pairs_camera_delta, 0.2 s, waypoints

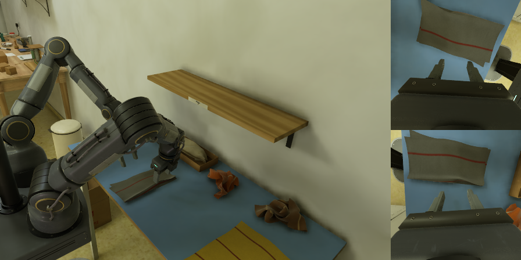R -131 178 1125, -23 71 66, 61 -42 67, 56. L -277 127 1202, 19 91 37, -60 41 -68, 56. Base. Camera 784, 6 -88 -48

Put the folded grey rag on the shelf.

R: position x=-17 y=+10 z=-2 rotation rx=-2.4 ry=+5.3 rz=+5.7 grip=+4 | L: position x=+11 y=+3 z=+16 rotation rx=-3.2 ry=+6.5 rz=+4.5 grip=+4 | base forward=+0 left=+0 turn_left=+0.0
